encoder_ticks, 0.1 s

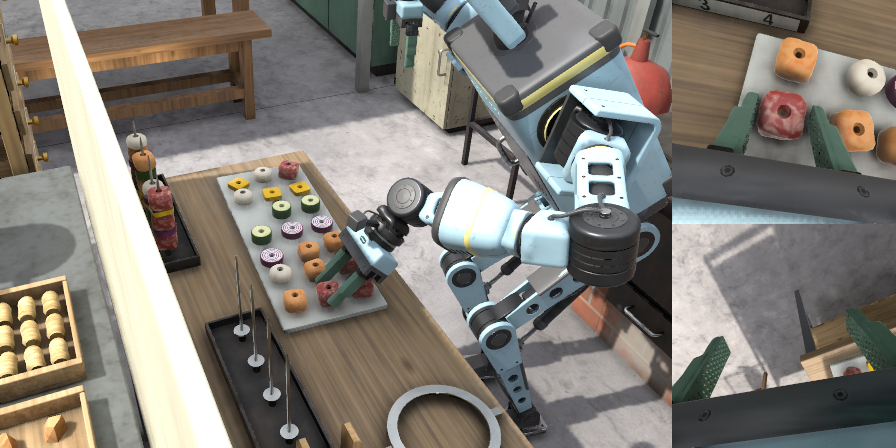R joints 156 45 -75 127 -49 104 -90, 323 -171 236, 0 0 -100, 0 100 0, 110. L joints 137 70 -110 121 -135 63 76, 586 364 38, 70 13 -71, 18 -98 0, 48. Torso joints 279. Base. Camera 771 1260 848, -17 -79 -59, -98 20 2
3822,2556,1191,3492,1487,3226,1027,110,3608,2840,799,3427,514,2767,2912,48,279,0,0,2048

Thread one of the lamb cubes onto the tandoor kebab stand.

3824,2556,1192,3491,1488,3227,1027,110,3618,2837,779,3427,507,2759,2922,45,278,0,0,2048
